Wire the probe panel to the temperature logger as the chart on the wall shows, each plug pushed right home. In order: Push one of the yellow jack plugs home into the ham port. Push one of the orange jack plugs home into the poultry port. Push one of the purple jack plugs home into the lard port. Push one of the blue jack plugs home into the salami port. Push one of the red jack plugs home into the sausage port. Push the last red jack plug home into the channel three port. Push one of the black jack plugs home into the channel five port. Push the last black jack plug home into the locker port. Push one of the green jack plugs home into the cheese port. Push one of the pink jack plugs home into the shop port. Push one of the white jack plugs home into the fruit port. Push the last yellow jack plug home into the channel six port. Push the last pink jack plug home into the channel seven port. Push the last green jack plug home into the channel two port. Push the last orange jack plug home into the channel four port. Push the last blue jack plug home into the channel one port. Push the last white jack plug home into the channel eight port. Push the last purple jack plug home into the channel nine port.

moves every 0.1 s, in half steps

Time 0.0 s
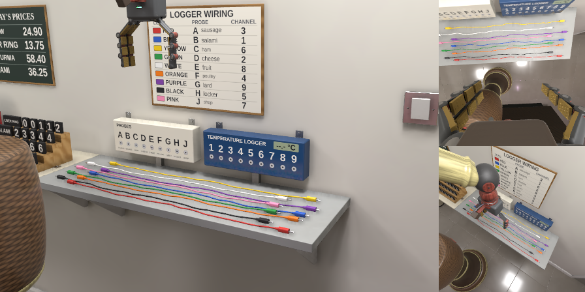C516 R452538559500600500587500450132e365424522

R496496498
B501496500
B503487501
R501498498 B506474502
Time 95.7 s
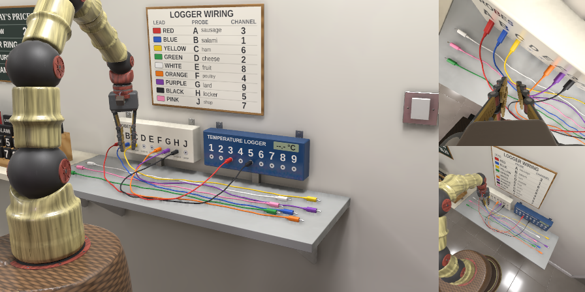C516 R413611638501600501598499519022e404491546

R371498507499434502500
R372498510499434502500
R373498512499434502500
R376506516499434502500
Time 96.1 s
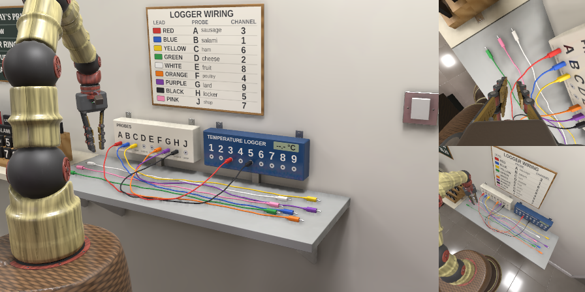C516 R389611641501600500582499557022e394492548

R382520517498438504500
R402550518500448504500
R427572517501458503500
R458568508501474503500
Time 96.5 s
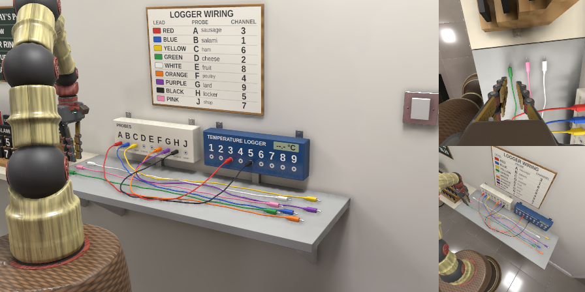C516 R366623645501600499552501586022e385498556

R481548502501488503500
R496522498
Re497500514
hold
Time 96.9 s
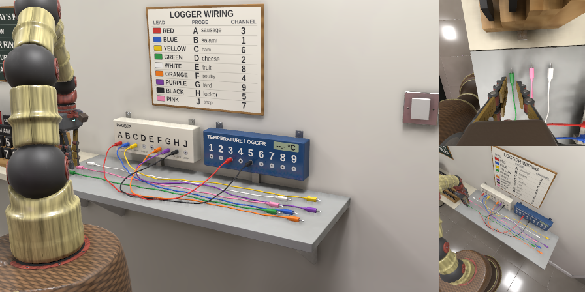C516 R365628645500600499549501587022e384501559

hold
hold
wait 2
R502506496500498500500
R502518496500496500500
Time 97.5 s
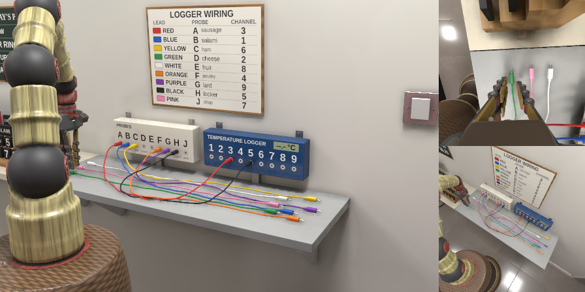C516 R365628645499600499549501587022e384501560

R502526496
R501526498
R501520498
R502512496
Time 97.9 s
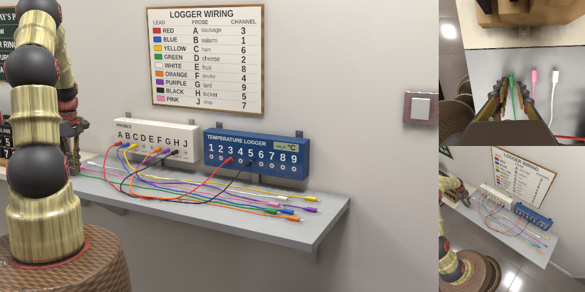C516 R365634645500600499548501588022e383503562

hold
hold
hold
R502502496500500500478
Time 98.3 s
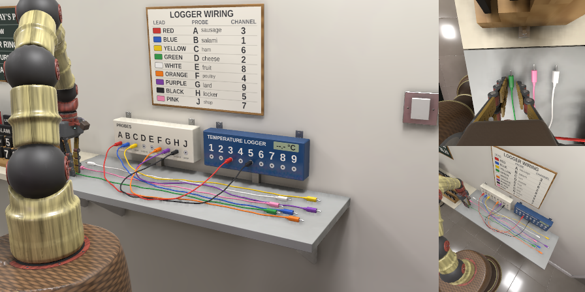C516 R365634645499600500548501588022e383503562

hold
hold
hold
hold
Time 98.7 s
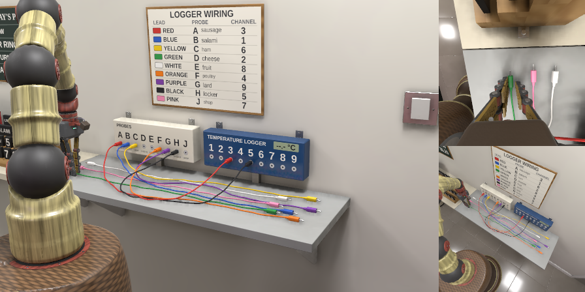C516 R365635646500600500548500588013e383503562

hold
hold
hold
hold
